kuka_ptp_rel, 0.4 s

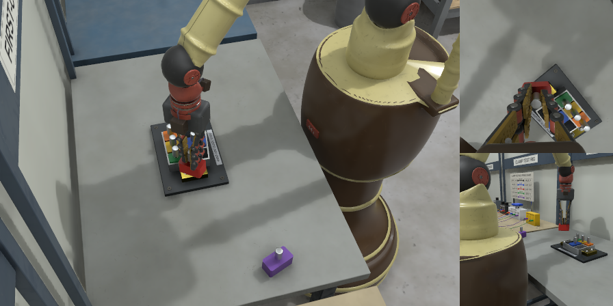R joints -5 17 32 90 1 41 -35, 599 54 962, 0 1 -100, 65 -76 0, 16. Torso joints 263. Camera 847 754 1866, -29 -57 -77, -90 44 0

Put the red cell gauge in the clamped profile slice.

PTP_REL {A1 3.65, A2 -2.83, A3 1.42, A4 3.55, A5 -0.41, A6 -2.38, A7 -29.87}
GRIP(0.0)
